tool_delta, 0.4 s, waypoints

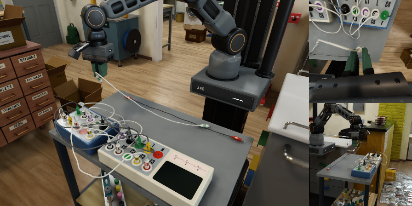R -192 306 693, -1 100 -3, -94 0 33, 11. Base. Camera 1372, 0 53 85, 100 -1 0

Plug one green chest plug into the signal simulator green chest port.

R549493532497528520497 B500500500
